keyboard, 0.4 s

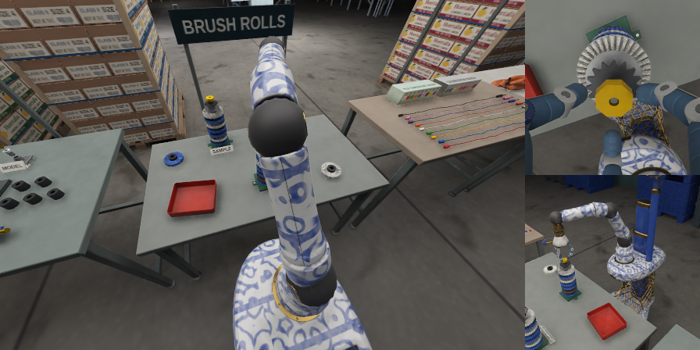R 23 408 566, -1 100 0, 81 0 -59, 51, tips 0 -34 147, 28 16 147, -29 17 147. Base. Head -17 50. Camera 722, 0 77 64, 100 0 0

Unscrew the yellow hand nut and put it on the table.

> d1 f22 e10
